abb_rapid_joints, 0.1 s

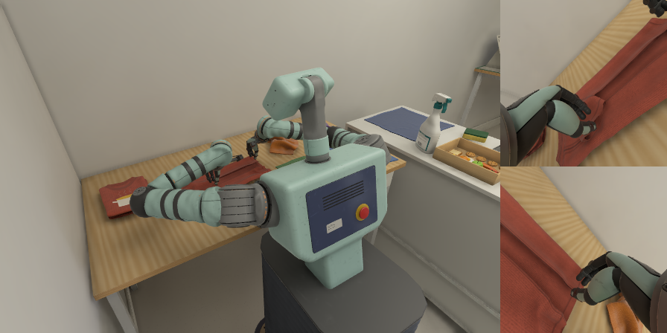R joints 78 41 -49 107 77 -112 100, 584 -65 847, 1 0 -100, 100 9 1, 14, tips 13 26 104, 18 52 105, 4 53 105. L joints 72 60 -50 131 89 -125 130, 501 160 848, 0 0 -100, -98 -18 0, 14, tips 12 -26 105, 18 -52 105, 3 -53 105. Torso joints 131. Base. Camera -401 466 1523, 74 -39 -55, -48 -87 -4
T_ROB_R: MoveAbsJ [77.6,40.8,-48.9,106.8,77.0,-112.1,100.2], vmax, fine, tool0;
T_ROB_R: g_MoveTo 14.3;
T_ROB_R: Set_thumb [12.7,25.7,104.4];
T_ROB_R: Set_index [17.8,52.3,105.1];
T_ROB_R: Set_middle [3.7,53.0,105.0];
T_ROB_L: MoveAbsJ [72.2,59.8,-49.8,131.3,89.4,-125.3,130.2], vmax, fine, tool0;
T_ROB_L: g_MoveTo 13.9;
T_ROB_L: Set_thumb [12.4,-26.0,104.7];
T_ROB_L: Set_index [17.7,-52.4,105.2];
T_ROB_L: Set_middle [3.4,-52.7,105.2];
Set_torso [130.9];
Set_base [0.0,0.0,0.0];

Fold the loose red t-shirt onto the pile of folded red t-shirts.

T_ROB_R: MoveAbsJ [77.2,41.4,-48.5,107.4,77.0,-111.1,98.3], vmax, fine, tool0;
T_ROB_R: g_MoveTo 18.0;
T_ROB_R: Set_thumb [12.7,22.7,104.4];
T_ROB_R: Set_index [17.8,56.4,105.1];
T_ROB_R: Set_middle [3.7,56.0,105.0];
T_ROB_L: MoveAbsJ [71.8,59.7,-48.9,130.8,88.8,-124.1,127.5], vmax, fine, tool0;
T_ROB_L: g_MoveTo 16.2;
T_ROB_L: Set_thumb [12.4,-24.0,104.7];
T_ROB_L: Set_index [17.7,-54.4,105.2];
T_ROB_L: Set_middle [3.3,-54.7,105.2];
